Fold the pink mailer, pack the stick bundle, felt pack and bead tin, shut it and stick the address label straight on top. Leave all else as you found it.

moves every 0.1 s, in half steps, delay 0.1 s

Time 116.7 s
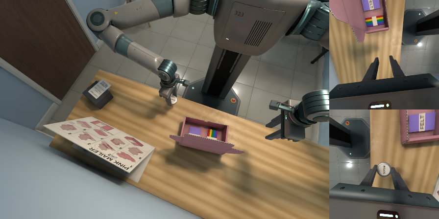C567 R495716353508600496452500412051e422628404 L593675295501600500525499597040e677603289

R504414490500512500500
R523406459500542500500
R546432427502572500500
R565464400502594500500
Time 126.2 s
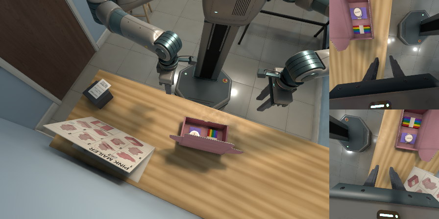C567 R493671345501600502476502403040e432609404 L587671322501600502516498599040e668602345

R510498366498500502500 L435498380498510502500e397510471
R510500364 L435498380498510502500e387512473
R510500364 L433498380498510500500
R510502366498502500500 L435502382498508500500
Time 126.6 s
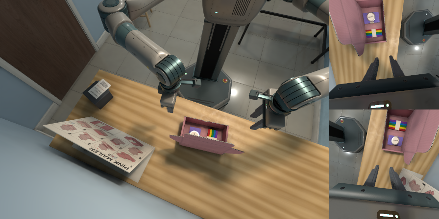C567 R494671319501600502476502403040e449609387 L575671299501600503521497598040e647603339

R510512374 L439514390
R507524388498500502500 L447524402
R506522426 L464522435
R503514464 L481512467
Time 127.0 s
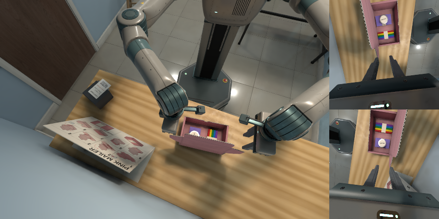C567 R496673298501600503476503403040e467611376 L565673281501600504524496597040e626608337

hold
hold
hold
hold
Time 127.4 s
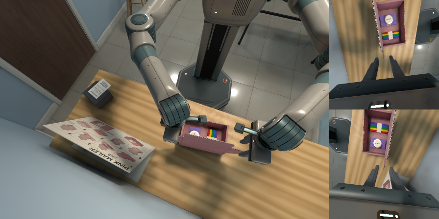C567 R496674295500600502476502403040e468612375 L563674278501600503524497597040e624608337

L502500500
hold
R502498500
hold
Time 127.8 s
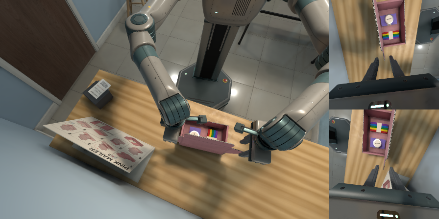C567 R496675295500600502476502403040e468612375 L563674278501600502524498597040e624608337

hold
R502498502
hold
hold
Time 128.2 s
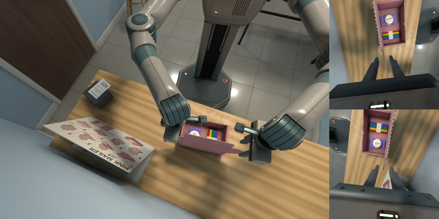C567 R496674294500600502476502403040e469612375 L564674278501600502524498597040e625608337

R502524504 L500524502
R502548504 L500548502e486528498
R504570504e508538494 L500570502e490540498
R504572504e508538494 L500570502e490538498
R502550504 L500552502
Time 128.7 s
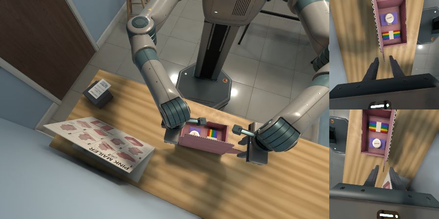C567 R496681295500600502476502403040e469615375 L563681278501600502524498597040e624611337

R502524504
hold
R502500504500500500460 L502498504500500500460
R500498504 L502498504
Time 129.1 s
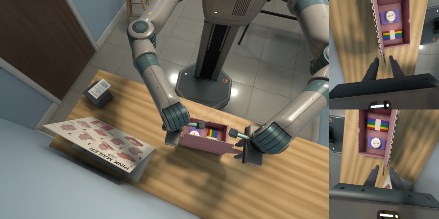C567 R497688295500600502476502403040e468618375 L563687278501600502524498597040e624615336

hold
hold
R502498504500504500500 L500500504500498500500
R502498508498516500500 L502500510498484502500
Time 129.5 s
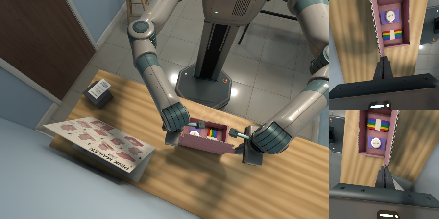C567 R497688295500600502476502403002e469618375 L563687278501600502524498597002e624615336

R506498514496530500500 L504500516496470502500
R507498518496542500500 L503500520496458502500
R507498520496546500500 L503500522496454502500
R509498520496548500500 L501500522496452502500
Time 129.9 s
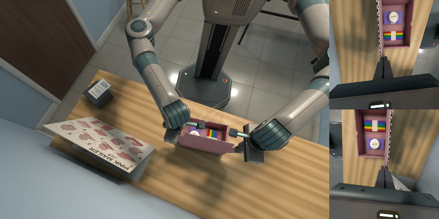C567 R497688296500600501463500407002e466618376 L564687279500600500511500599002e628614336

R509498520496548500500e486500508 L499500522496452502500
R511498520496548500500e488494508 L499500522498452502500
R511498518496548500500 L497500522498452502500e510494502
R514498516496548498500 L497500522498450504500
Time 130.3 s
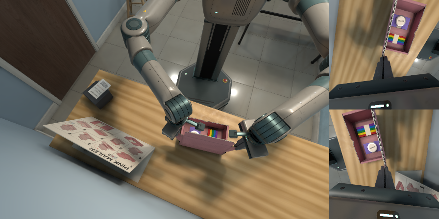C567 R498688299499600498439498421002e462618378 L564687283500600498484502599002e632613336

R514500516496548498500 L495500522496450504500
R516500516496548498500 L495500522496452504500
R516500514496548498500 L493502520496452504500
R516500514496548498500 L491502520498452504500
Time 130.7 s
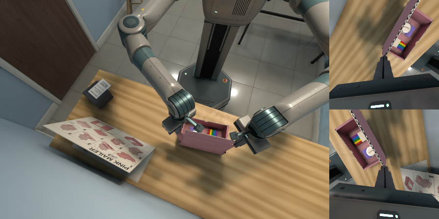C567 R500688302499600495419496441002e460617379 L563688286499600495456504590002e635612336

R518500513496548498500 L491502520498452504500
R518500513496548498500 L491502518498454506500e500500500
R518500511494546496500 L489502518498454506500e496496500
R520500511494546496500 L489502518498454506500
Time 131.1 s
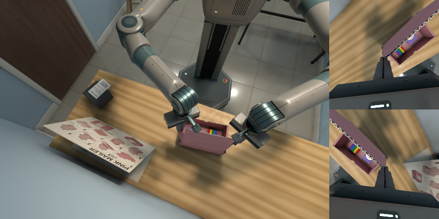C567 R503688304498600492405495470002e458618380 L562688289498600492431504572002e637611337

R520500509494546496500 L487502518498452506500
R520500507494546496500 L488502516498452506500
R520500505494546496500e508504494 L486502516498452506500
R520500505494546494500e506500496 L486502514498454506500
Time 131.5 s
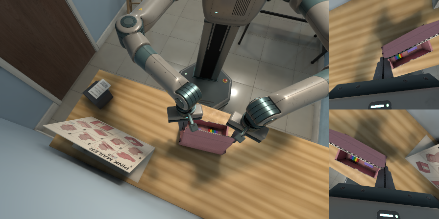C567 R505689305497599490400496497002e457618381 L560688291498599490413503550002e637610337

R520500505494546494500 L486502514498454506500
R520500503494546494500 L484502512498454508500
R520500503492544496500 L486502512496456508500e492498500
R518506511482532497500 L491508518486470510500
